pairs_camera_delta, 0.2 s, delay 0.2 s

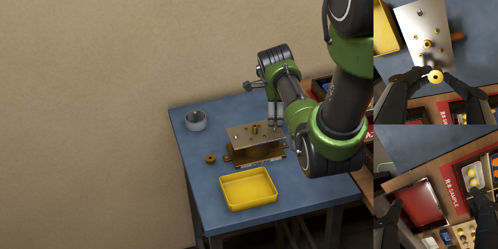R 484 -83 1238, 11 77 63, 10 -64 76, 126, tips 0 -75 146, 12 74 147, -12 74 147. L 245 -17 1336, 11 78 61, 13 -62 77, 20, tips 0 20 144, 12 -16 146, -12 -17 146. Base. Camera 965, -11 -77 -63

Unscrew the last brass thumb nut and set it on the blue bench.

R: position x=+0 y=+0 z=+0 | L: position x=+66 y=+13 z=+11 rotation rx=+0.9 ry=+7.6 rz=+6.4 grip=-15 thumb thumb_x=+0 thumb_y=-12 thumb_z=-4 index index_x=+0 index_y=+9 index_z=-3 middle middle_x=+0 middle_y=+12 middle_z=-4 | base forward=+0 left=+0 turn_left=+0.0
